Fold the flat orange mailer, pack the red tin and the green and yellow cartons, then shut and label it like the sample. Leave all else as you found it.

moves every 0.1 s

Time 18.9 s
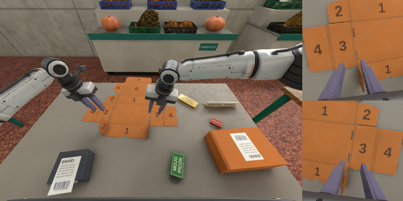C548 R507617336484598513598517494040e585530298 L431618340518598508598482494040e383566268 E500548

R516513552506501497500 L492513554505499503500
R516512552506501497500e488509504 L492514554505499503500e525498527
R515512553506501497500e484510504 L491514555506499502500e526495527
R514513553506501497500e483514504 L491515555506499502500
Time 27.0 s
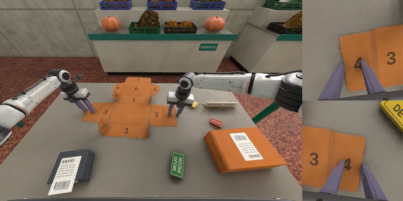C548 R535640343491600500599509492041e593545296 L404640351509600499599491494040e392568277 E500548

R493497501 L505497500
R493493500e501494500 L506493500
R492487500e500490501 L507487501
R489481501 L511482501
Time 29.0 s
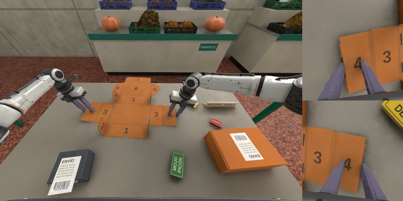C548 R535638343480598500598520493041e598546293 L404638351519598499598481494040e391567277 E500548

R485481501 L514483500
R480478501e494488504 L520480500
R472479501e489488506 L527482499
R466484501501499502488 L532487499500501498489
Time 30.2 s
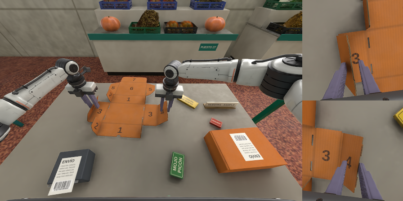C548 R522628344497600500600503493030e581538300 L417628350503600500600497494030e392565279 E500548

L500500500
hold
hold
hold
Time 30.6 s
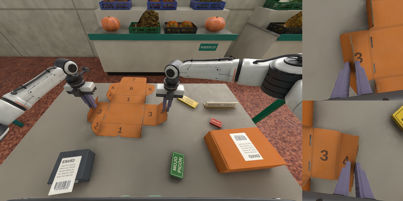C548 R523627344498600500600502493006e581538300 L414628350500600501600500495011e391565279 E500548

hold
hold
hold
hold
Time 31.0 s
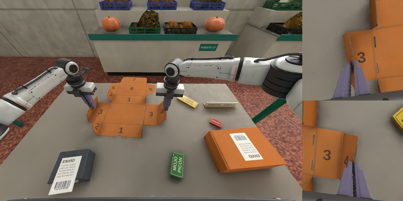C548 R523626344497600500600503494004e581537300 L414628350498600501600502495008e392565279 E500548

R494496499 L514491501
R492483499 L516479501
R486474499e493485501 L521469501
R480465501e487481502 L521465499
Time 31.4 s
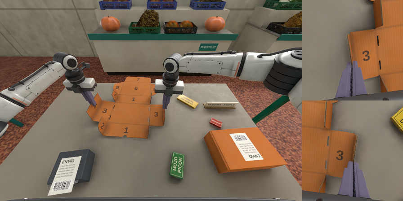C548 R520619344497600500600503494002e580533300 L418620350501600500600499494001e392563279 E500548

R470465501e479483503 L529466498
R467471502 L536472497
R474479500 L542480495e510490512
R486486496500499502500 L546488491500499498500e508489510
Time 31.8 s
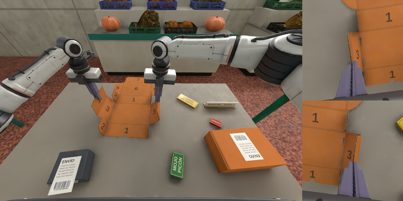C548 R509606344498600500600502494002e571527301 L432607349502600500600498494001e396558285 E500548

R503492492500498500500 L548495486500499500500e509490510
R517497490500498498500 L547498483500498502500e512488512
R526499489500498498500 L542499483500498501500e511490510
R532499489500498500500 L537500483500498499500e511497508
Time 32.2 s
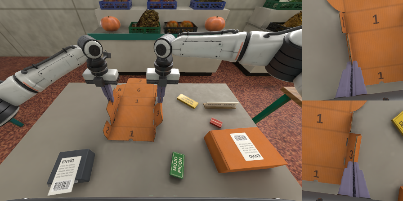C548 R515604340500600500600500497002e577525300 L452605342498600501600502497001e401553290 E500548

R534500488500498500500 L535500483499498499500e512500507
R535500488500498501500 L532500483499498498500e509496506
R537502491500498506500 L517502487500499493500e494498497
R539505494500499512500 L500505491500499487500
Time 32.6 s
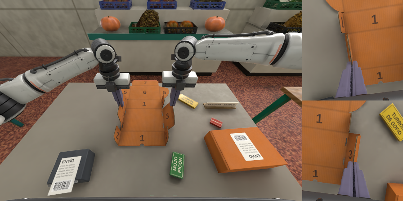C548 R530604335496600500600504500002e594524294 L464606335502600501600498500001e403553291 E500548

R540510497499500516500 L480510495500500483500
R540515499499500517534 L466516497500500482534
R535518500499500517500 L463525498500500483500
R526517501499500516539 L469531498499499486539
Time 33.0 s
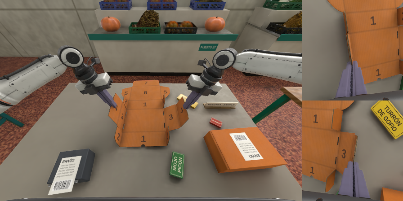C548 R547610335470596500596530501002e616534280 L453609334530595500595470500010e386557277 E500548

R515511501499500510500 L483523500500499492500
R505503500500500503500
L498499500502500500500
R501498501500500499540 L498499501501501501500
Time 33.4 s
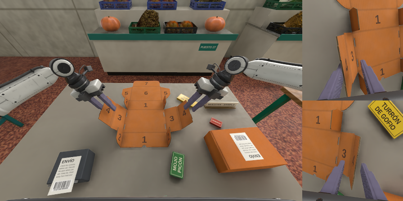C548 R551613335462592499592538501041e621538275 L449614333537593500593463500040e382559271 E500548

R506490501500500497540 L494491500502507503500
R509480500500500495538e501486498 L491482500504514504500
R503472499500500492500e496480503 L490478499505517504500
R492471499500500490500e488479511 L492480499505517505500
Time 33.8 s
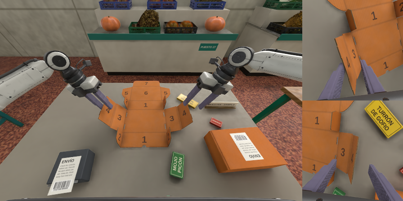C548 R553605335468595500595532501081e620532276 L446607333533594499593468482040e382556272 E500548

R475482500500500490500 L495483498505517505500
R461495500500500491500 L499486496505517505500
R454500499500500491500 L505491493505517505500
R454501499500500491500 L509495491505517505500
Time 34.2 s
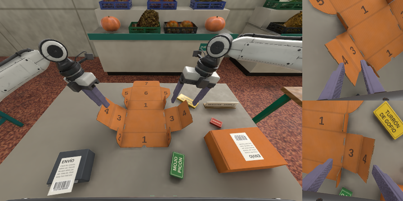C548 R538600334483599500599517501100e607526287 L445601331525597499587477456040e383553274 E500548

R454504499500500491500e454490526 L513498489505517504500
R456508499500500491500e449492524 L517501488505517504500
R460517499500500492500e452502520 L519502487505517505500
R466528499500500494500e459510515 L519502487505517505540
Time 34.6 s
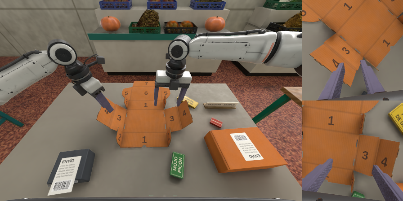C548 R519604334497600499600503500100e586525298 L452601326518598502573488433040e386554277 E500548

R477538500500500497500e471516510 L519502487505517504540
R486544500 L519503487505517504540
R493548499 L518502487504517505540
R498547500 L518502487504517505540e510497510
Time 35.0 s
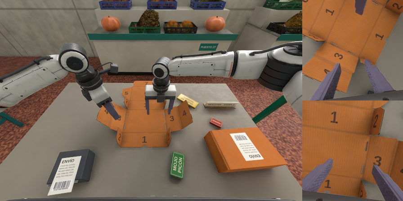C548 R511623334500600499600500500100e575534301 L460602320512599505554498416070e389554281 E500548

R500538501 L517504487505517504540
R500526500 L514507487505517504540
R500513500 L511510486505517505540
R500504500 L509512486505517505540
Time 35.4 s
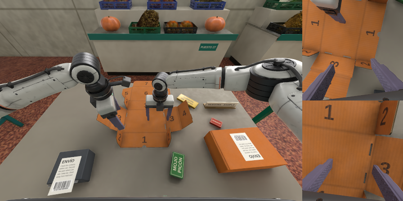C548 R512635334500600499600500500100e574541301 L467605315506599511530508405102e393554284 E500548

L507515486505517504526
L505516487504516504500
L503513489503513503500
L502510492503509502500
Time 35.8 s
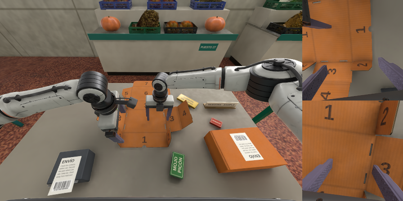C548 R511636334500600499600500500100e574541301 L469612309503599516506516401128e394557284 E500548

L500506496502505501500
hold
hold
hold
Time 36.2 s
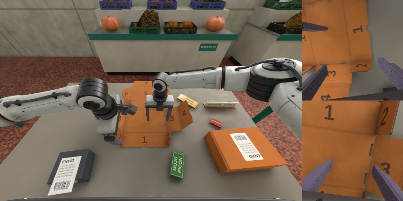C548 R511636334500600499600500500100e574541301 L469613308503598518501518402128e394558283 E500548

R492502500 L496508500
R484506500501500500500 L492516501
R483511500 L493512501
R487514501e484506501 L496507500
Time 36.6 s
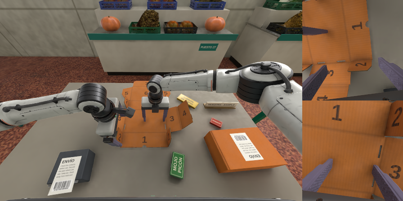C548 R506639334500600500600500500100e569543302 L467618308503598518501518402128e392559281 E500548

R493518501 L493516500
R498520500 L486529502499500500500
R499521499 L487527509
L493515515
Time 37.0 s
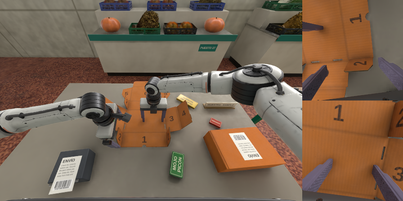C548 R504641335500600501600500500100e566545303 L462628311503598517501517401128e388562278 E500548

L497497518
L499484520
L500478526
L499478536
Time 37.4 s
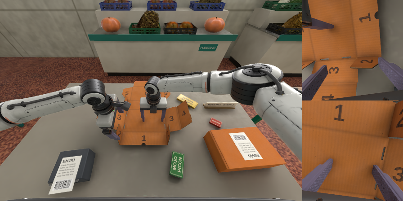C548 R504640336500600501600500500100e565545303 L462621319503599516501516401128e390560280 E500548

R500521498500499500500 L499484543
L499493546
L499503544
L499511538
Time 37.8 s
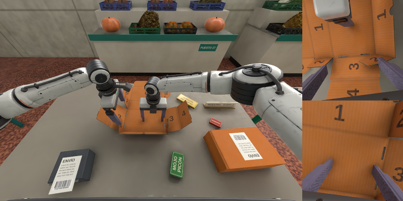C548 R504640336500600501600500500100e565545303 L462616336503599515501515401128e395557286 E500548

L499514527
R501521498 L498515517e503502502
L498513509e500501500
L498510501
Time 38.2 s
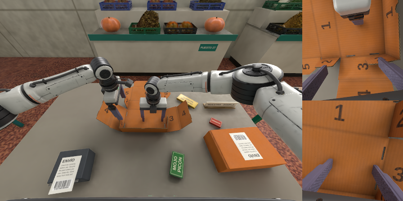C548 R504640336500600501600500500100e565545303 L462618342504599515502515401127e398556289 E500548

L499505485
L499498472501500501500
L499490479496500500500
L500482499492500500500
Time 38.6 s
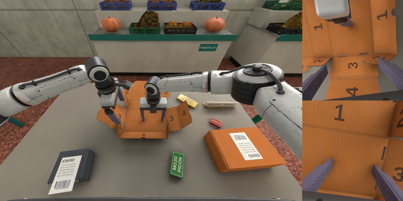C548 R504640336500600501600500500100e566545303 L461613334503599511502511401128e395555286 E500548

L500487524492501500500
L500498544494501500500
L499505552495500500500
L500507551496500500500
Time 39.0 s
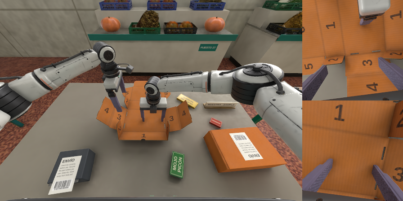C548 R504640335500600501600500500100e566545303 L461612351504600501501501400128e407552294 E500548

L500513536498500500500
L499519520
L498516509500500501500
hold
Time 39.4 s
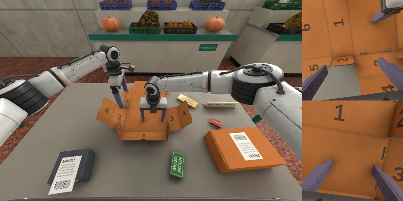C548 R504640335500600501600500500100e566545303 L461617358503600499501499400128e416553298 E500548

hold
hold
hold
hold
L500503503
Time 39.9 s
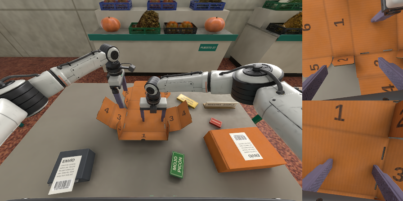C548 R504640335500600501600500500100e566545303 L461617358503600500501500400128e416553298 E500548

L500504504
hold
hold
L500504503
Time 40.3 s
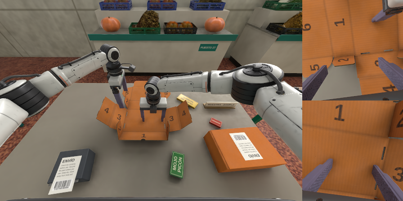C548 R504640335500600501600500500100e566545303 L461617359503600500501500400128e416553298 E500548

L500514504500500499500
L500526505501501499500
L500533505e501511497
L500532505501501500500e503510498
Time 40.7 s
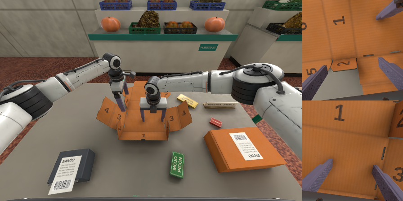C548 R504640335500600501600500500100e566545303 L461627360504600501500501400128e417557297 E500548

L500519500499501500500
L500502494497501500500
L499487489493500500500
L499479484489500500500
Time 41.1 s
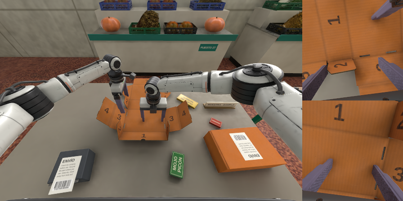C548 R504640335500600501600500500100e566545303 L461626356504600495499495400128e417557297 E500548

L502478476487500500500
L502480470486500500500
L501487465489501500500
L501496464493502500500
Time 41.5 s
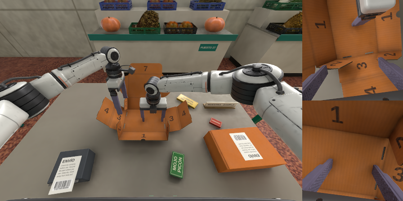C548 R504640335500600501600500500100e565545303 L462617344504598482499482402128e416554298 E500548

L501505464495503500500e480506491
L500510467
L499512476
L499512485495501500500
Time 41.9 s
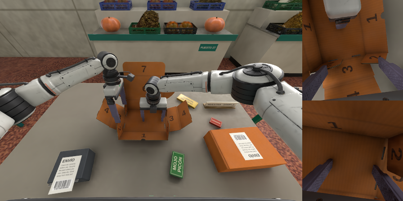C548 R504640336500600501600500500100e566545303 L462617333503598482496482402127e407556294 E500548

hold
L500509497
hold
hold
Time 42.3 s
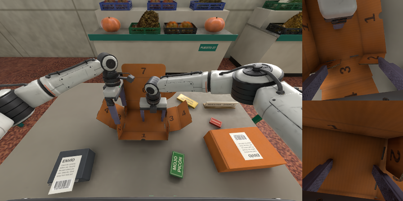C548 R504640336500600501600500500100e566545303 L462618332503598481496481402127e406557293 E500548

L499509490498502500500
L498510482500503500500
L498514486504502500500
L499517495507500499500
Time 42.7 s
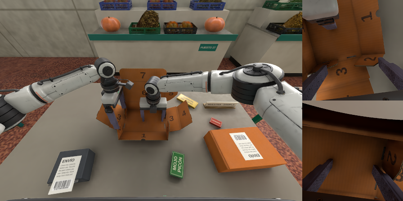C548 R504640335500600501600500500100e566545303 L462620327503599489494489401128e401558290 E500548

L501514506506499499500
L502511522506497500500
L503513529507496500500
L502519526507496500460
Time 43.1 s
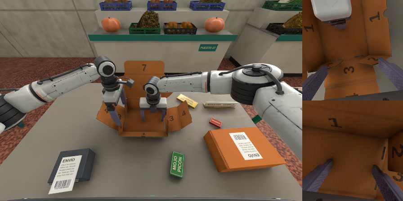C548 R504640336500600501600500500100e565545304 L463619335504600497497497400128e402558291 E500548

L500521516505498500460
L498522506502499500460
hold
hold
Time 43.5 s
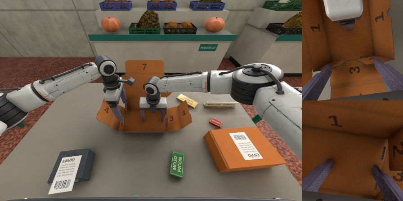C548 R504640336500600501600500500100e565545303 L463619337504600499498499400097e403558291 E500548

L497520500500499501460
R501521498499499500500 L497517500501499500460
L498514501501499500477
hold
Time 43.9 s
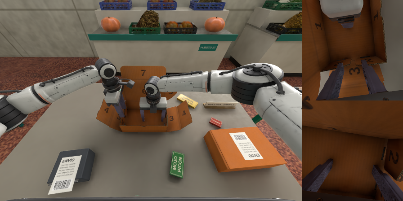C548 R504640336500600501600500500100e565545303 L463622337504600500499500400044e402559290 E500548

hold
hold
L499512500498500500500
L499515500
L499518500498500501500
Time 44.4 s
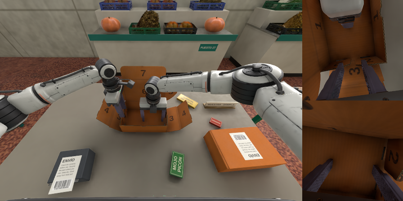C548 R504640336500600501600500500100e565545303 L463622337505600500499500400044e402559290 E500548

L499521500
L498522500
hold
hold
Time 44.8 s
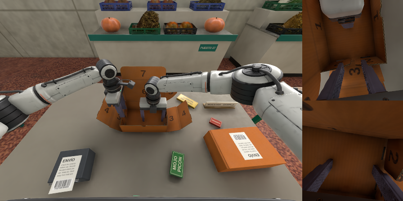C548 R504640336500600501600500500100e565545304 L463622337504600500499500400043e402560291 E500548

R501508499501499502497
R500494500503500505500
R501473501505502508500e526479499
R503454505507503509497
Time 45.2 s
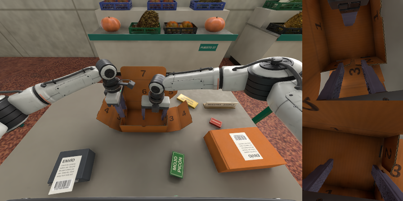C548 R504632335492599508600508498094e572541303 L463623337504600500499500400043e402560290 E500548

R512452506507503510500
R524459505507503510497
R535466504507502510500
R541473504507502510497e559488470
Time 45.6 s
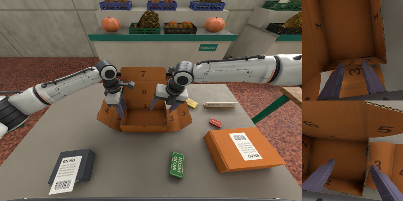C548 R517614336478595520597524497088e595531296 L463623337504600500499500400043e402560290 E500548

R544479507507503509500e556493465
R546483510507503509497e552502461
R547489514506503509500e548507458
R549495517506503509497e539510459
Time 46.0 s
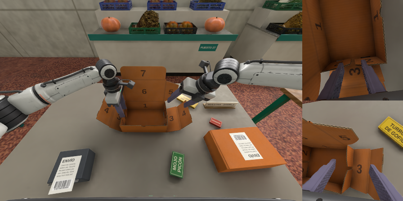C548 R537606340465588533592538496082e618530279 L463622337504600500499500400043e402559290 E500548

R549499519507502509500e533511459
R548500520507503509497 Le501504499
R547502521507503509500
R543509519508503509497
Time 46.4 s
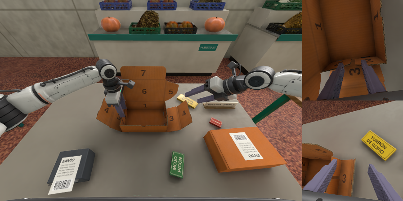C548 R558605348455578544586552497076e630535261 L463622337504600500499500400043e402559290 E500548

R526527514508503509500
R505543508506502507497
R485548505503501504500
R473544504501501501497
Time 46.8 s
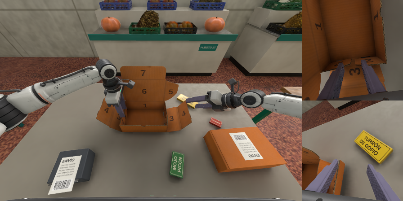C548 R559622351449569551580559500070e631543259 L463622337504600500499501400043e402559290 E500548

R473536502
R480526501499500499497
R491524499e492503513
R501525499496500496497
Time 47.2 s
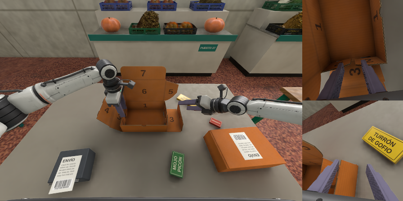C548 R550625352446565554578563502067e628546266 L464622337505600501499501400043e402559291 E500548

hold
R509524499495500494497 L497521499497500501500
hold
R509524499495500493497
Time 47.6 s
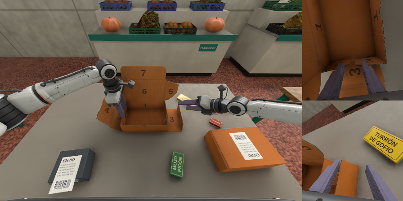C548 R549625352445564554577564502064e628546266 L464622337505600501499501400043e402559291 E500548

hold
R509525499495500493497
hold
R510525499494500493497
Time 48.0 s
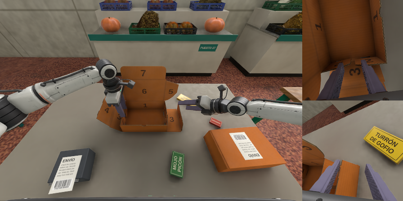C548 R549625352445564554577564502062e628546266 L464622337505600501499501400043e402559291 E500548

hold
R510525499495500492497
hold
R510526499495500492497
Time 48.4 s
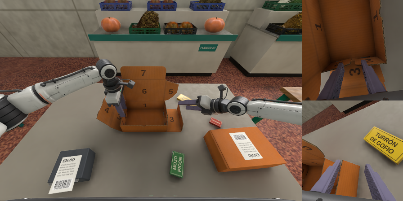C548 R549625352445564554577564503060e628545266 L464622337505600501499501400043e402559291 E500548

hold
R510526499494500493497
hold
R510526499494500492497
